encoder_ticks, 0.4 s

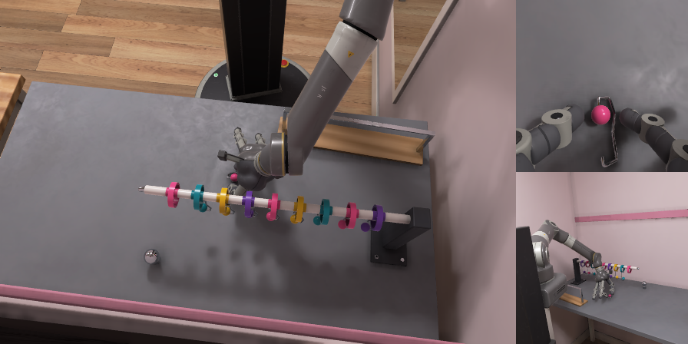R joints -25 74 -46 89 -134 -56 15, 571 -174 827, -26 -38 -89, -90 42 9, 38, tips 0 -31 176, 30 119 162, 0 30 178, -30 124 157. Torso joints 858. Base. Camera 957 -191 1784, -37 7 -92, 20 98 0
1759,2895,1520,3060,523,1412,2215,38,0,-31,176,30,119,162,0,30,178,-30,124,157,858,0,0,2048

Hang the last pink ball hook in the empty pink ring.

1760,2896,1520,3059,523,1411,2215,28,0,-28,176,30,124,157,0,25,178,-30,124,157,858,0,0,2048
